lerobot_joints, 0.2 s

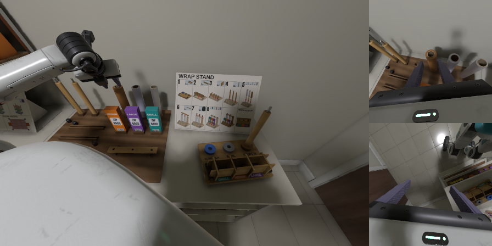R joints -1 116 21 111 -58 97 -152, 340 -390 311, 0 0 -100, 0 100 0, 128. L joints 109 104 -94 124 -129 89 68, 386 611 252, 42 57 -71, 80 -60 0, 45. Torso joints 354. Base. Head 34 45. Camera 137 45 526, 59 39 -71, 56 -83 0
{"right_j1.pos": -1.0, "right_j2.pos": 116.2, "right_j3.pos": 21.0, "right_j4.pos": 111.1, "right_j5.pos": -58.2, "right_j6.pos": 97.2, "right_j7.pos": -151.7, "right_grip.pos": 100, "left_j1.pos": 108.6, "left_j2.pos": 104.0, "left_j3.pos": -93.8, "left_j4.pos": 123.5, "left_j5.pos": -128.5, "left_j6.pos": 88.8, "left_j7.pos": 68.2, "left_grip.pos": 35, "t1.pos": 354.3, "forward.pos": 0.0, "left.pos": 0.0, "turn_left.pos": 0.0, "pan.pos": 34.0, "tilt.pos": 45.0}

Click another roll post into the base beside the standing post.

{"right_j1.pos": -1.0, "right_j2.pos": 116.2, "right_j3.pos": 21.0, "right_j4.pos": 111.1, "right_j5.pos": -58.2, "right_j6.pos": 97.2, "right_j7.pos": -151.7, "right_grip.pos": 100, "left_j1.pos": 108.4, "left_j2.pos": 106.9, "left_j3.pos": -93.8, "left_j4.pos": 117.3, "left_j5.pos": -129.6, "left_j6.pos": 85.6, "left_j7.pos": 64.1, "left_grip.pos": 35, "t1.pos": 354.6, "forward.pos": -0.1, "left.pos": 0.0, "turn_left.pos": 0.0, "pan.pos": 33.9, "tilt.pos": 45.0}
